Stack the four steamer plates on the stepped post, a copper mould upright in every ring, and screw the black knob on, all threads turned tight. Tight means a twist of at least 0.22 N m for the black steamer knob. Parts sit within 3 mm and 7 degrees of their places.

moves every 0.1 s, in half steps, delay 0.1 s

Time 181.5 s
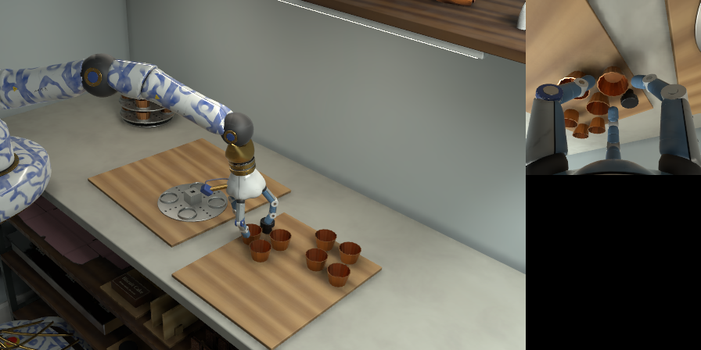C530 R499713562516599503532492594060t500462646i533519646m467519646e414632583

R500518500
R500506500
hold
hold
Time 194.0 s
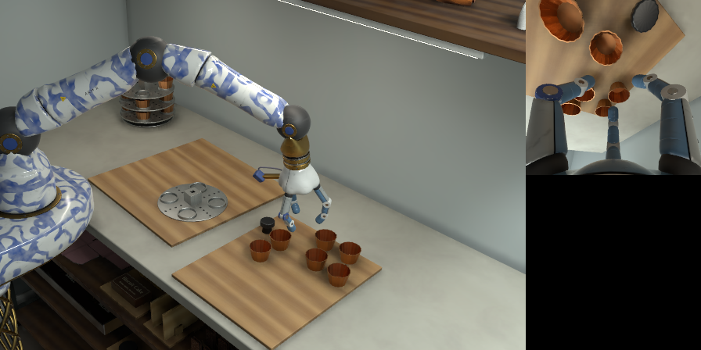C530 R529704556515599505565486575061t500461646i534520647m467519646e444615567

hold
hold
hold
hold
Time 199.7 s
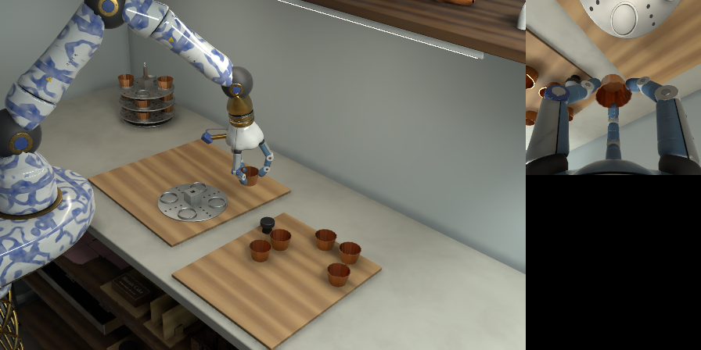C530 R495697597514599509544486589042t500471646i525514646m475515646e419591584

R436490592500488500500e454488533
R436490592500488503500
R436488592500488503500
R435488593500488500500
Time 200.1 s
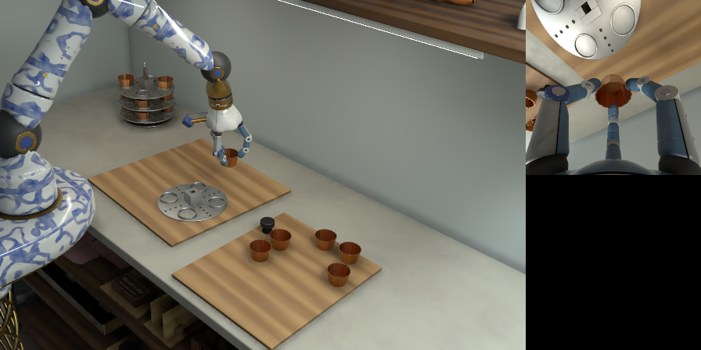C530 R481695617513599510536486592042t500471646i525514646m475514646e409588590

R436490592500488500500
R436490592502488501500
R436490592502490501500
R435490593500490500500
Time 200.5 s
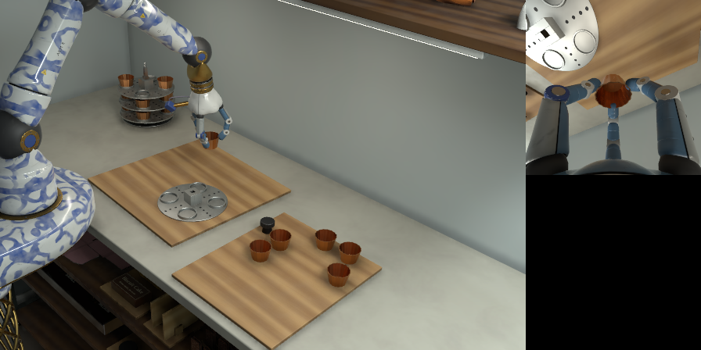C530 R470693634512599511529486595042t500471646i525514646m475514646e401587595

R436490592500488500500
R436490592500488500500m511491496
R436490592502488501500e469514536
R435488593502488501500e470516538
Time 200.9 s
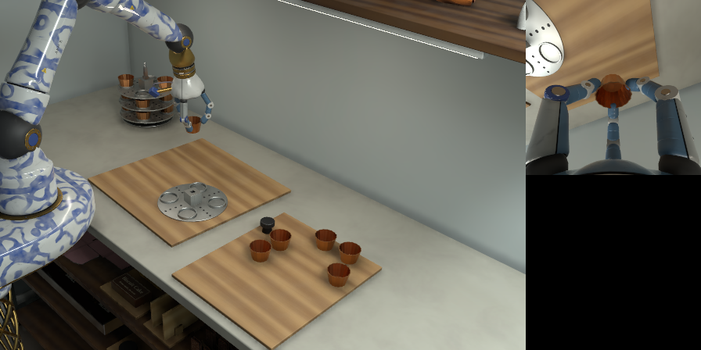C530 R454690656511599512521486597042t500471646i525514646m475514646e395589601

R435490593500488500500
R436490592500488500500
R433490592502488501500
R433490592502488501500i490492496m513492495
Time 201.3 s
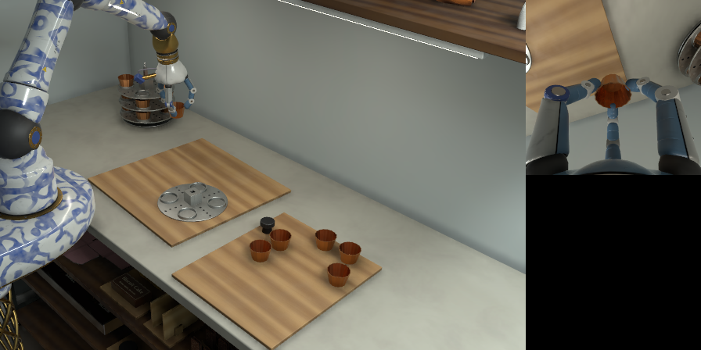C530 R442689673510599512514487598042t500471646i524515646m474514646e389593609

R436490592501488498500
R436490592501488498500
R435488593502488501500
R435490593502488501500
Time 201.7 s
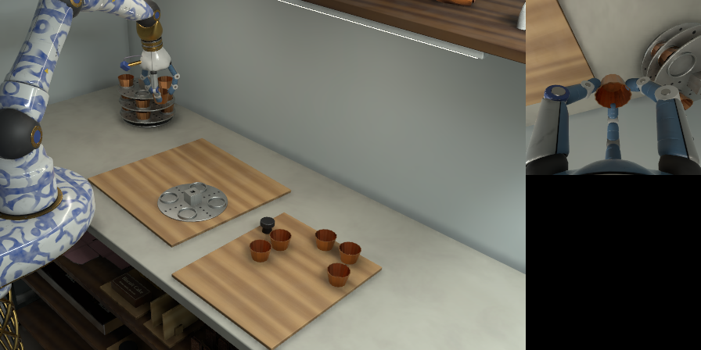C530 R427686695509599513504487599042t500471646i525514646m474514646e385600618

R437492593502488501500
R438496589503490500500
R453508567503492500500
R475524538
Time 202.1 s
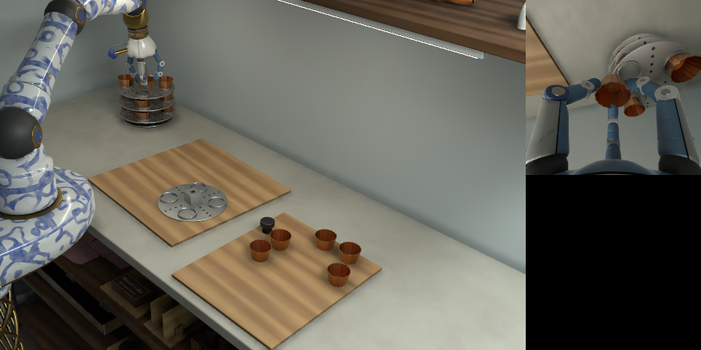C530 R415684712507599513497487599042t500471646i525514646m474514646e384615628

R491526516502498501500
R499514504
hold
hold
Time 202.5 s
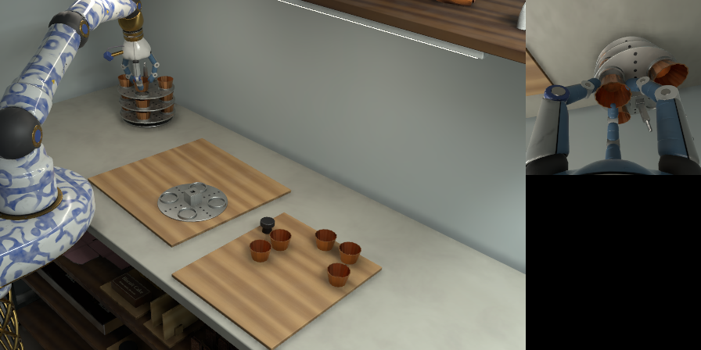C530 R410689719507599514494486599042t500471646i525514646m474514646e384623632

hold
R500508500
R500518500498500499500
R500522500496500499500
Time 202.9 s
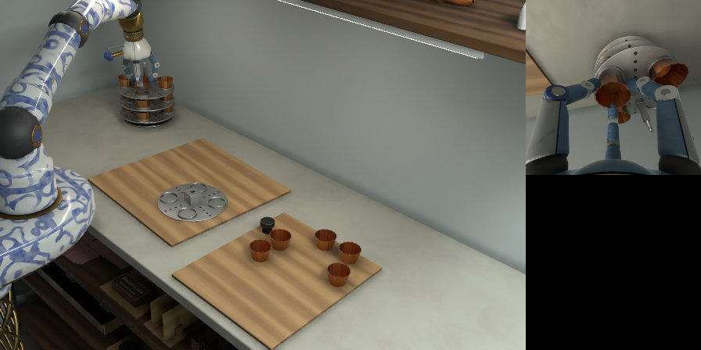C530 R410689719506599515494486599042t500471646i525514646m474514646e384622632

R500520500
hold
R501504498
hold
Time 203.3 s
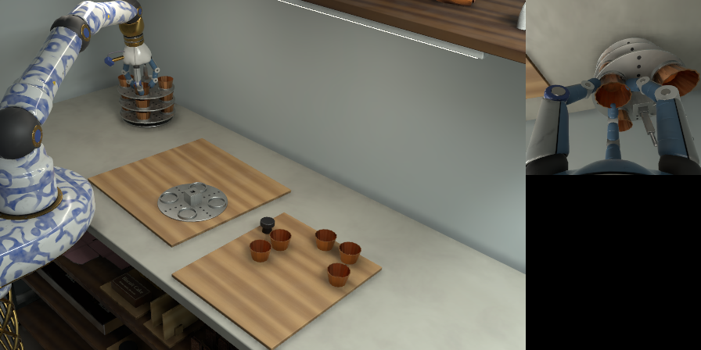C530 R410693719507599513494488599042t500471646i525514646m474514646e384625633

hold
Rt500508497i492494497m509493496
Rt500503499i497498499m503498499
Rt500499500i501500500m499500500
Rt500499500i501501500m499501500
Rt500498500i501501500m499501500
Rt500498500i502501500m498501500
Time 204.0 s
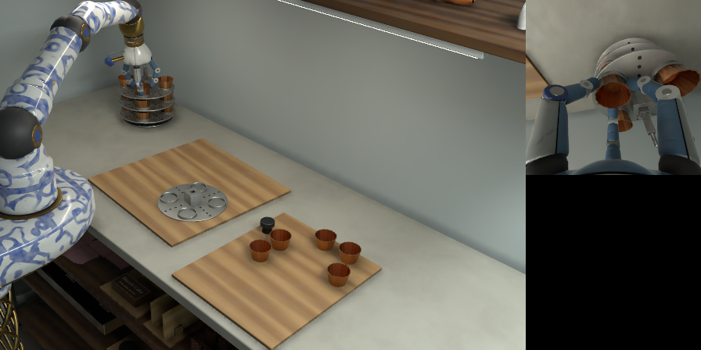C530 R410693719507599513494488599046t500469646i526515646m473515646e384625633

Rt500495500i505503500m495503500
Rt500494500i506503500m495503500
Ri505503500m496503500
hold
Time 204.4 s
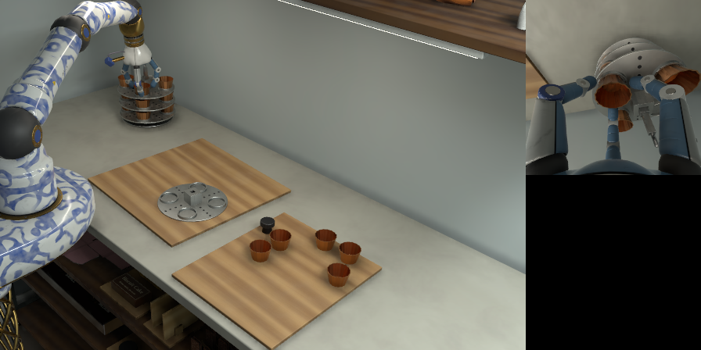C530 R410693719507599513494488599055t500464646i530517646m469517646e384625633

R500494500
R500476500
R504458495
R524456470
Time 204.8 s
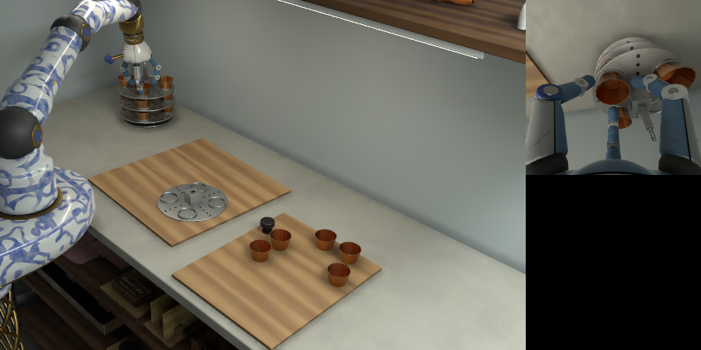C530 R410690719507599513494488599060t500462646i533519646m467519646e384625633

R548466444498502499500
R564484423e502422460
R568500416496502499500e505434456
R572508411496502499500
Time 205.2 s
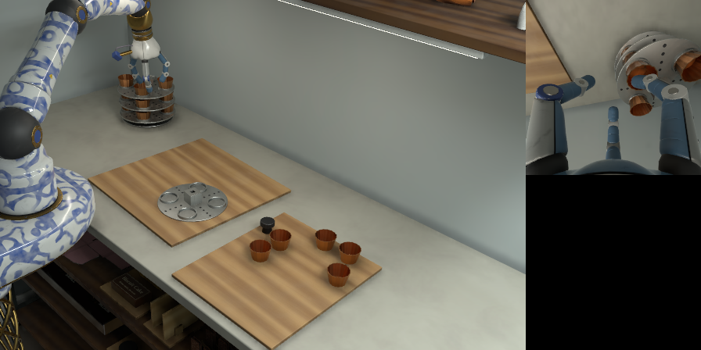C530 R420685707507599512495488599061t500462646i533519646m467519646e385612627

R575508411497502498500
R575508411497502498500
R571510413
R571510416496502499500
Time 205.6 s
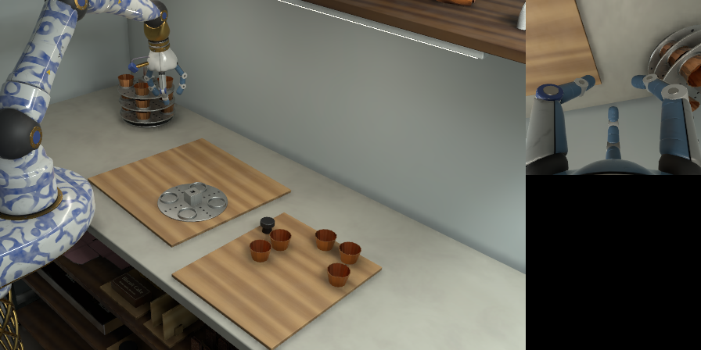C530 R435687689509599511496490599061t500462646i533519646m467519646e388601617

R572510414496504499500
R572508414
R572510411498502499500
R571510413497502498500
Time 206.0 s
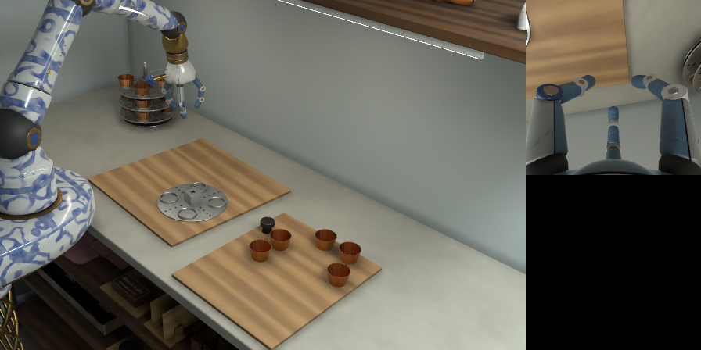C530 R451689671509599509498491600061t500462646i533519646m467519646e395595610

R572510414497502498500
R571508416497502498500e528494476
R572510414e529496477
R571510413498502499500
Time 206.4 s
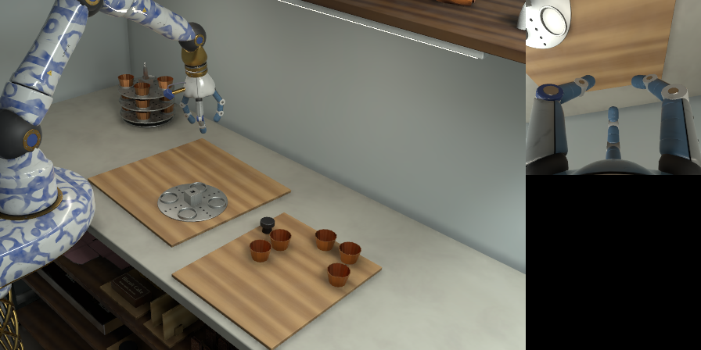C530 R466691652511599507499493600061t500462646i533519646m467519646e401593603

R572510414498504499500
R572510414497504498500
R572510414
R571510413498502499500
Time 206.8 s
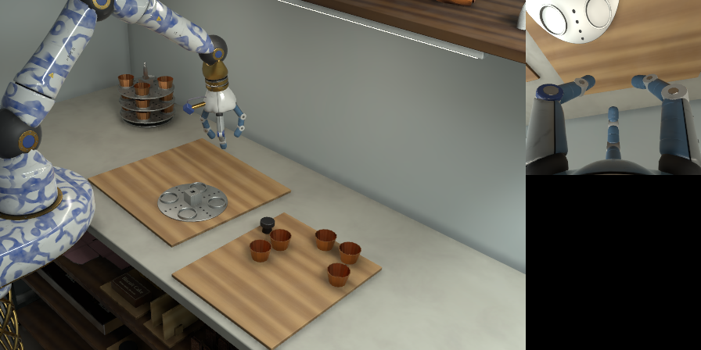C530 R481694634512599506501494600061t500462646i533519646m467519646e409593598

R571510413498502499500
R572510414497502498500
R571510416497502498500
R572508414e542524476
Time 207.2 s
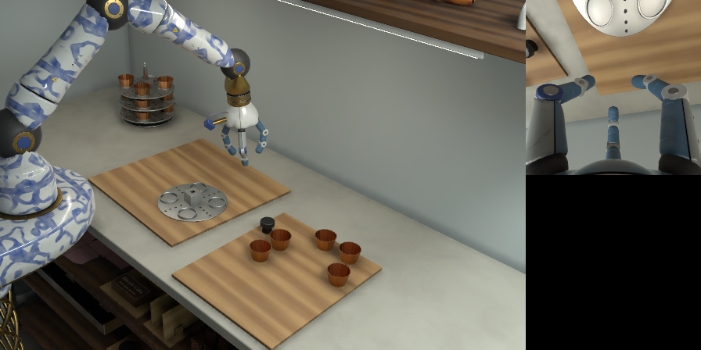C530 R496696616513599504502496600061t500462646i533519646m467519646e418596592

R572510414500504497500e543526475
R571510416498504496500
R572510414
R571510413498502499500
